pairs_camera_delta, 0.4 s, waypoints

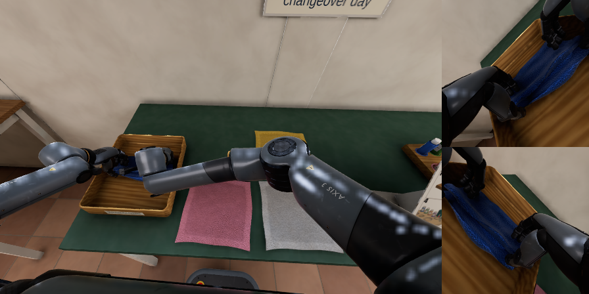R -229 86 697, -1 65 76, -16 -75 64, 39, tips 17 18 124, 26 73 125, 6 74 125, -15 75 121. L -406 84 700, 0 66 75, -26 73 -63, 39, tips 17 -18 124, 26 -73 125, 6 -73 125, -15 -72 121. Base. Head 4 50. Camera 628, 0 -64 -77

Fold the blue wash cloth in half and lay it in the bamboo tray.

R: position x=+1 y=+3 z=+5 grip=-15 thumb thumb_x=+1 thumb_y=+11 thumb_z=-2 index index_x=-1 index_y=-9 index_z=-1 middle middle_x=+0 middle_y=-6 middle_z=-1 ring ring_x=+1 ring_y=-10 ring_z=+0 | L: position x=+0 y=+3 z=+6 rotation rx=+0.1 ry=+0.0 rz=+0.0 grip=-10 thumb thumb_x=+0 thumb_y=-5 thumb_z=-1 index index_x=+0 index_y=+2 index_z=-1 middle middle_x=+0 middle_y=+3 middle_z=-1 ring ring_x=+0 ring_y=+1 ring_z=+0 | base forward=+0 left=+0 turn_left=+0.0 | head pan=+0.1 tilt=+0.0
